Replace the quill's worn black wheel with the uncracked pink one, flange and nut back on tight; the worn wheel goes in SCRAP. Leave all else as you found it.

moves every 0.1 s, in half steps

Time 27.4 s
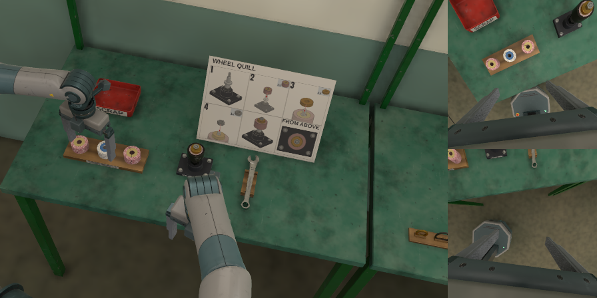C555 R510795379500600500589500455128e517705297 L430814463500600500589500455128e347762473

R497498499 L497498499
B503498502
B509491509
B519482518
B529473527
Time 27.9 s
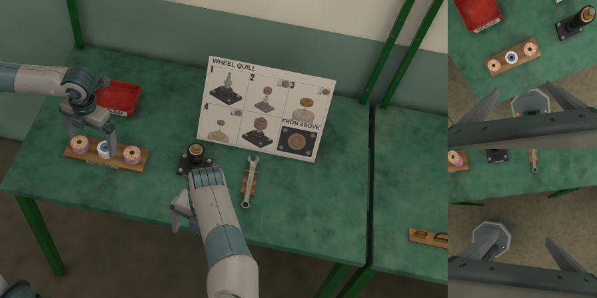C555 R513794385500600500591500458128e523705302 L431814467500600500591500458128e348762474

B538466533
B544461539
B548458543
B550456545
B550457545
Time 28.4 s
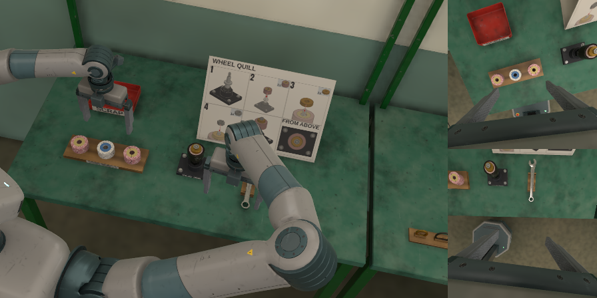C555 R531795415499600500595500470128e552705336 L439814486500600500595500470128e356762482

B547459543
B542463538
B535468532
B527476525
B517484517
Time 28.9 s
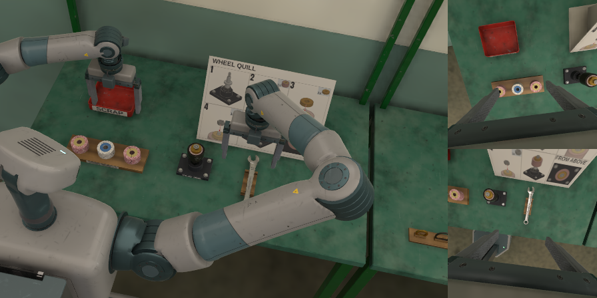C555 R544795448499600499599500483128e574705370 L443814505500600500599500483128e360762489

hold
hold
hold
hold
hold
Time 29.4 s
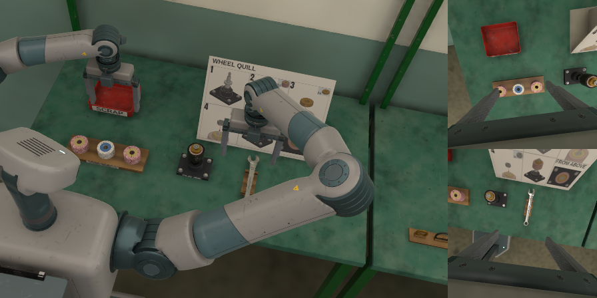C555 R543795448500600500599500484128e576705373 L442814505500600500599500484128e360762490

hold
hold
hold
hold
R504506500500512500494 L514500492500508500494
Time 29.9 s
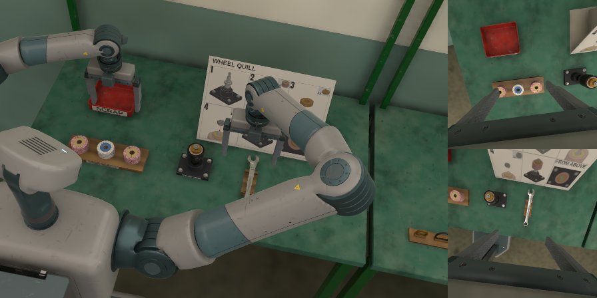C555 R544795449500600500599500483128e576705373 L443814505500600500599500484128e360762490

R515518504502524499486 L534504487500516500481
R525526506502538499500 L562508476500530500500
R527530507502544499492 L583508469502538499488
R527530507500546500500 L599508462502546499500
R527530507500548500493 L604510459502550499487
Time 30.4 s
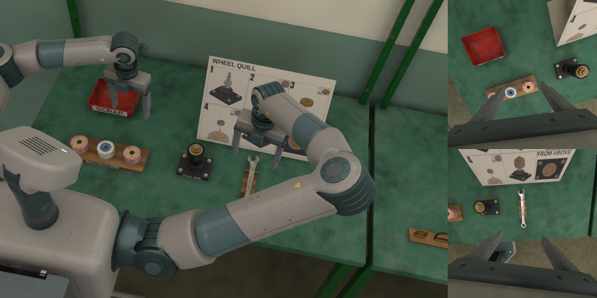C555 R549801450500600500591500459099e576706374 L457816501500600500593500462085e371762490

R527532507500548500500 L608512457500552500500
R529532506500548500492 L608512457499552498487
R529532506500548500500 L610510457499552498500
R529530506502548499492 L608510457501552497487
R527532507501548497500 L608510457502552499500
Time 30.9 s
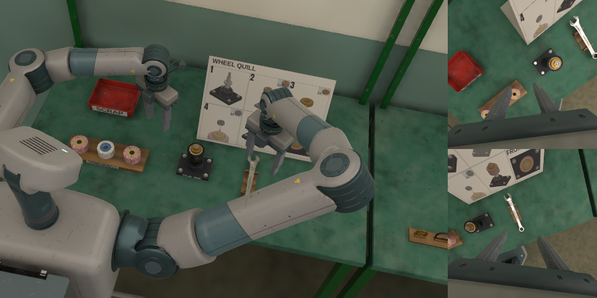C555 R555807452500600500573500432083e577706376 L478818492500600500574500432058e392763488

R527532507501548497492 L608512457502552499487
R527532507500548500500e494498525 L608510457502552499500
R530530508500546500493e496500524 L608512457501550497488
R529530506500546500500 L606514458501550497500
R529532506500548500492 L596520461499546498500
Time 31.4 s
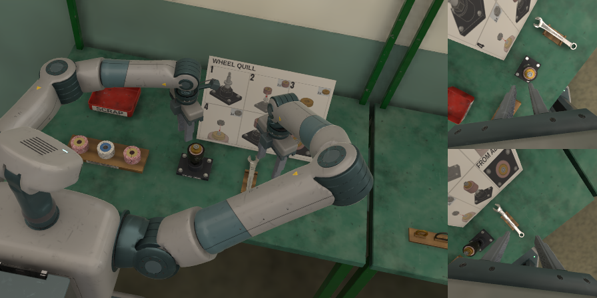C555 R561814454500600500547500412060e576706380 L500821485500600500546500411033e413763481

R527532507502548499500 L570530470500534500500
R527532507502548499494 L542536481502520499500
R526528508502544499500 L518528492
R522524505500540500500
R512516503500528500500 L499504498
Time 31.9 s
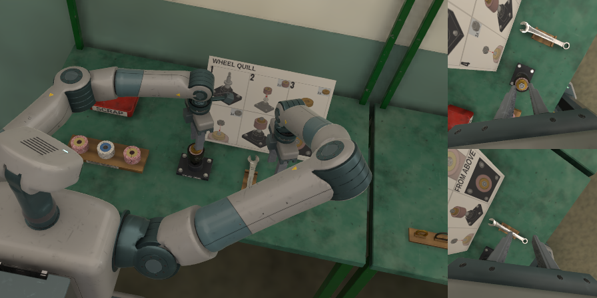C555 R567820456500600500519500402054e576707383 L507827482500600500535500406033e422765476

R507508501
hold
hold
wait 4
R496496495 L495496498
hold
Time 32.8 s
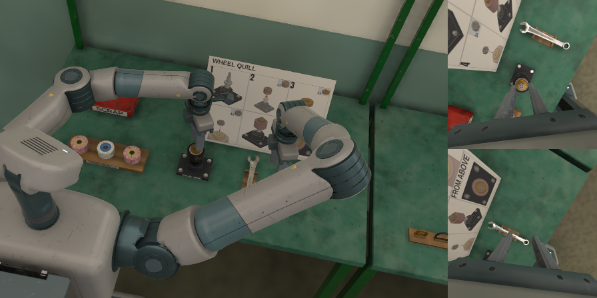C555 R567821456500600500514500401054e576707384 L507827482500600500535500406033e422765476

R494494496
L497496497
R497496497 L497496497
hold
hold
L496512500500502500500
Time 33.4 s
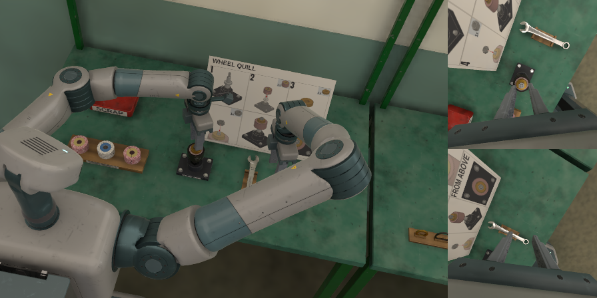C555 R567821455500600500514500401054e576707384 L507826481500600500535500406033e422765477

L496526502498504501500
L496536502
L496534502
L497524499
hold
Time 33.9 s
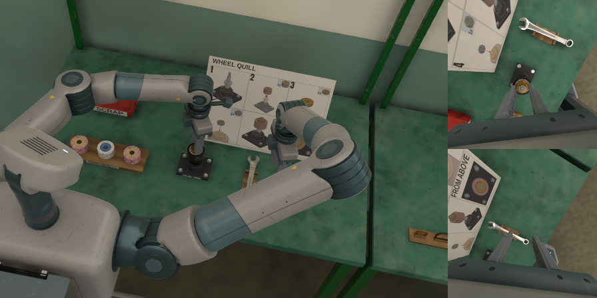C555 R567821455500600500514500401054e576707384 L507833482500600499533500406033e422769476

hold
L497500497502500499477
hold
hold
hold
L497498497500494500500
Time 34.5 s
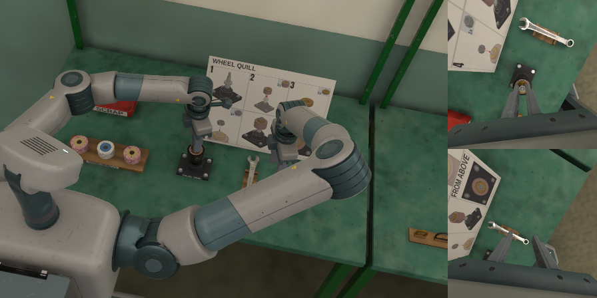C555 R567821455500600500514500401054e576707384 L507833482500600500533500406016e422769477

L497498499500456500500
L497498499500412500500
L497498499500374500500
L497498499500358500500e505516496
L497498499500352500500
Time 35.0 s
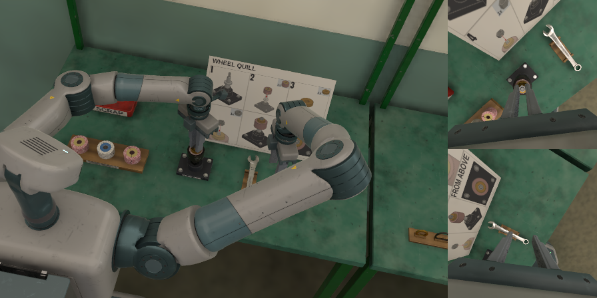C555 R567821455500600500514500401054e576707384 L507833482500600500578500437016e422769477

L497498499500352500500
L497498499500352500500
L497498499500352500500
L497498499500350500500
L497498499500350500500
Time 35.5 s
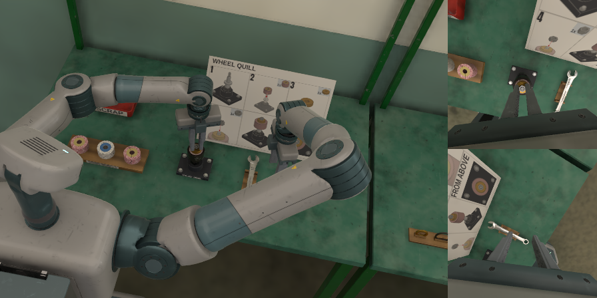C555 R567821455500600500514500401054e576707384 L507833482500600500595500532016e422772476

L495498498500350500500
L495498498500350500500
L495498498501350502500e508514494
L495498498501352502500
L495498498501352502500
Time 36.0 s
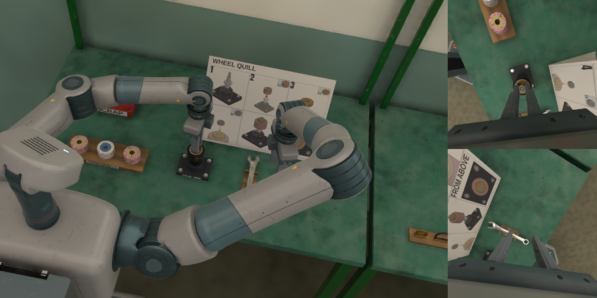C555 R567821455500600500514500401054e576707384 L507833482500600500523500597016e422773476

L495498498500352500500
L495498498500350500500
L495498498500350500500e508518494
L494498496498350501500
L496498495498350501500
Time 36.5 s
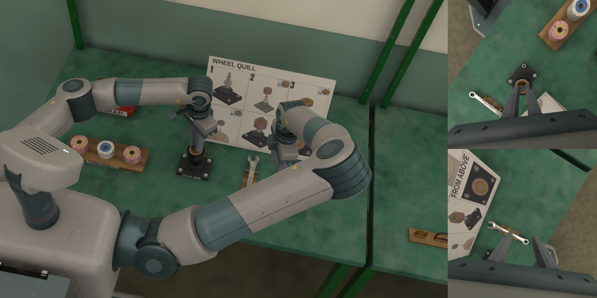C555 R567821455500600500514500401054e576707384 L507833482500600500429500571016e422776476

L496498495498352501500
L496498495499352503500
L496498495499352503500e515520489
L496498495499350503500
L496498495500350500500
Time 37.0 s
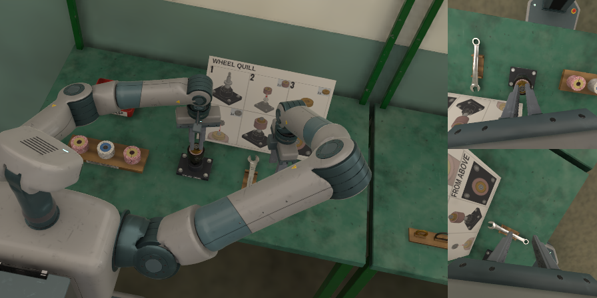C555 R567821455500600500514500401054e576707384 L507833482500600500402500478016e423780475

L496498495500350500500
L497498497500352500500
L497498497498358501500
L497498497498396501500
hold
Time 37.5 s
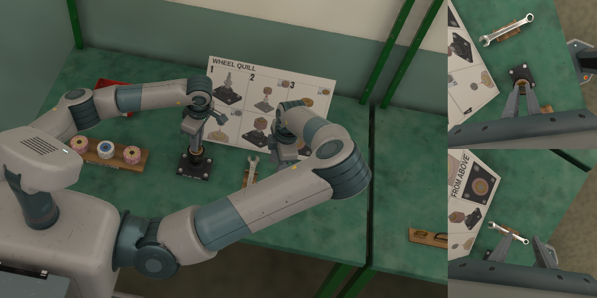C555 R567821455500600500514500401054e576707384 L507832482500600500462500407016e424783474

L497498497500476500500
R497498499 L498498496500492500500
hold
hold
L498498496500500500514
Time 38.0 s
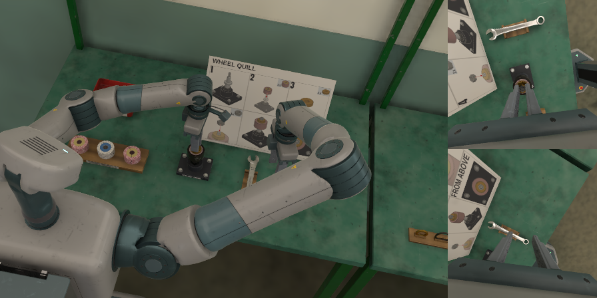C555 R567821456500600500514500401054e576707384 L507832482500600500473500404016e424784473

hold
hold
hold
L497498499500508500500
L497498499500544500500e497466508
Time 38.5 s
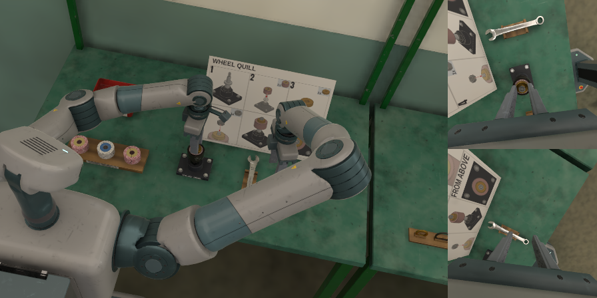C555 R567821455500600500514500401054e576707384 L507833482500600500472500404030e424784473

L497498499500588500500e491436515
L496496500500624500500e492422517
L496496500499640498500
L497496497499646498500
L497498497499648498500
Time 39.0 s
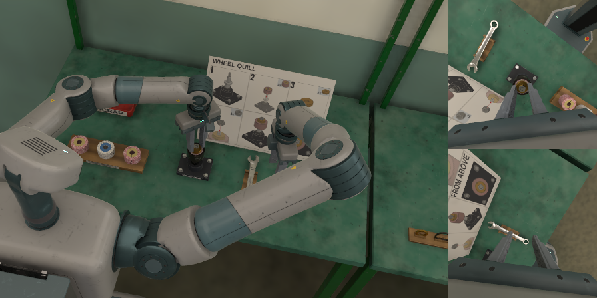C555 R567821455500600500514500401054e576707384 L507833482500600500410500457030e422773476

L497496497499648498500
L497498499499648498500
L497498499500648500500
L497498499500648500500
L499498498500648500500
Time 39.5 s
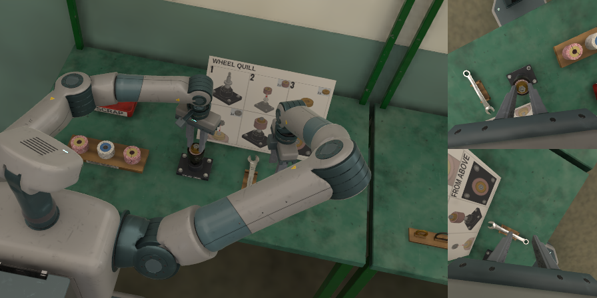C555 R567821456500600500514500401054e576707384 L507833482499600500415500553030e422770476

L498498496499648498500
L498498496499648498500
L497496497499648498500
L497496499499648498500
L497496499499648498500
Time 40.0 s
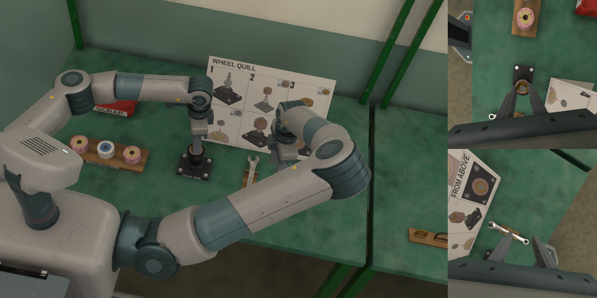C555 R567821456500600500514500401054e576707384 L507832482500600499500501600030e422769477

L497498499499648498500
L497498499500648500500
L497498497500650500500
L497498497500650500500
L497498497499648498500
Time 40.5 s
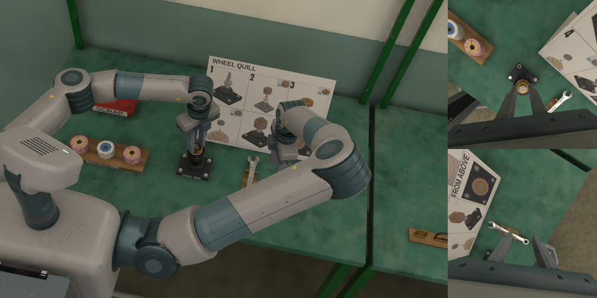C555 R567821455500600500514500401054e576707384 L507832482499600500585501553030e422767477

L497498499499648498500
L497498499499648498500e505506498
L497498499500648500500
L498498496500648500500
L499498498500642500500
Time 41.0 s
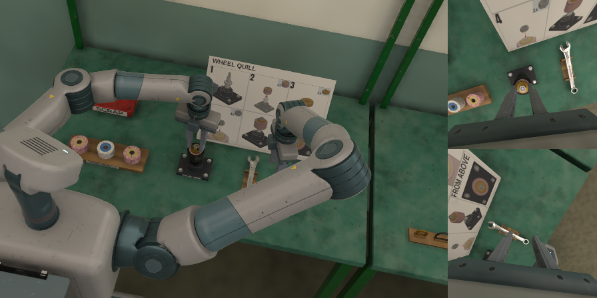C555 R567821456500600500514500401054e576707384 L507833482500600499590500457030e422767477

L499498498499604498500
L497498499499560498500
hold
L497498497502508499480
hold
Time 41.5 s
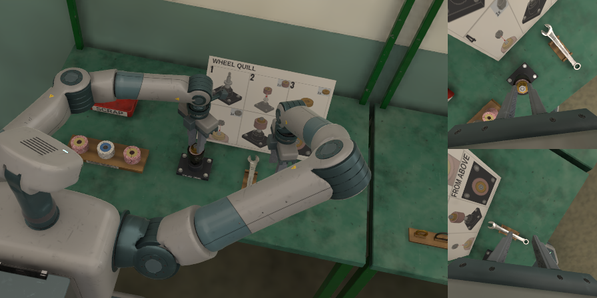C555 R567821456500600500514500401054e576707384 L507833482500600499569499428017e422767477

hold
hold
L497496497500492500500
L497496497500454500500
L497496497500412500490
